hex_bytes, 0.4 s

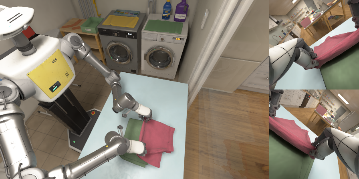R 5 859 187, 14 99 -3, 98 -14 -15, 2, tips 16 35 134, 25 52 135, 2 54 137, -12 51 132. L 50 858 382, 14 99 -4, -96 15 25, 3, tips 16 -34 135, 25 -51 135, 9 -54 137, -11 -53 132. Base. Camera 986, -3 80 61, 100 4 0

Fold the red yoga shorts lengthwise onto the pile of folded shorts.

80E6B5898800800800FFF80080080080080080080080080080080080080E93F88F800800800FFF800800800800800800800800800800800800800800800
